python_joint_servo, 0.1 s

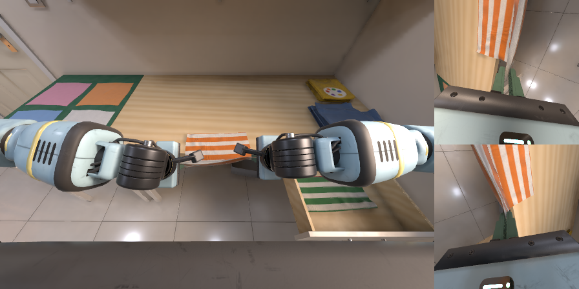R joints 110 41 -96 134 45 -85 5, 456 -127 900, 55 7 -83, 83 0 55, 2. L joints 114 39 -100 137 47 -86 11, 434 119 900, 54 -7 -84, -84 1 -54, 10. Torso joints 403. Base. Head 0 52. Camera 191 0 1301, 62 0 -78, 0 -100 0
right.servo_j([1.918, 0.724, -1.671, 2.345, 0.789, -1.478, 0.086])
right.gripper.move(0.002)
left.servo_j([1.993, 0.678, -1.752, 2.396, 0.814, -1.496, 0.191])
left.gripper.move(0.010)
torso.move(0.403)
base.move(0.000, 0.000, 0.000)
head.move(0.000, 0.899)

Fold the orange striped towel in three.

right.servo_j([1.922, 0.722, -1.663, 2.320, 0.827, -1.464, 0.064])
right.gripper.move(0.000)
left.servo_j([1.994, 0.679, -1.746, 2.376, 0.838, -1.481, 0.172])
left.gripper.move(0.006)
